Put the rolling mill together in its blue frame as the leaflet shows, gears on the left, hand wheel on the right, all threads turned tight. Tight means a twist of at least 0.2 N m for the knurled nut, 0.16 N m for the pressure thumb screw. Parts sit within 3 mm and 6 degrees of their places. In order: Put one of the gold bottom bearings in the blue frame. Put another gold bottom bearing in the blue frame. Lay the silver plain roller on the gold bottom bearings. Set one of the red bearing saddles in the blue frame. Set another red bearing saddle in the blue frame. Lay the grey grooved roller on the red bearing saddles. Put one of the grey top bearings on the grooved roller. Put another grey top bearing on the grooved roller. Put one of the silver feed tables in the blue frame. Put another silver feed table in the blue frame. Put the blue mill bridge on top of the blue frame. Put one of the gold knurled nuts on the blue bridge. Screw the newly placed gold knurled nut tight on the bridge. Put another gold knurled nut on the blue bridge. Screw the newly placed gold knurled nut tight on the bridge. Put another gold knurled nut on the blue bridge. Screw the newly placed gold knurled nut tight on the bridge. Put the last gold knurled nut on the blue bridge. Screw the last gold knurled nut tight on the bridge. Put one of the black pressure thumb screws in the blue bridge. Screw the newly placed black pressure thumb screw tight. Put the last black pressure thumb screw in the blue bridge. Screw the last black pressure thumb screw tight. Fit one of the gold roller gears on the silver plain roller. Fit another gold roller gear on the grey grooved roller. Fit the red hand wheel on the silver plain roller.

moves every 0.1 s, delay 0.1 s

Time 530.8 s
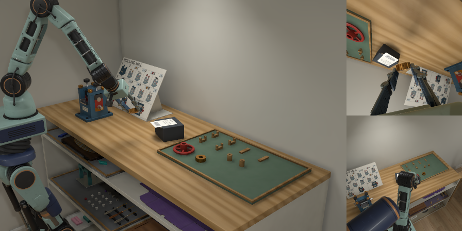C521 R443657702537577552407532519041e357536675

R459482540486493498500
R460483539486493498500
R463485538487494498500
R468487534489495499500
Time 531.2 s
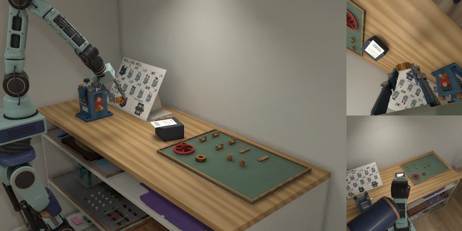C521 R425650720536585538407538503041e336531676

R469489532490495500500
R467490533489494499500
R465491535488494499500
R462491538488494499500
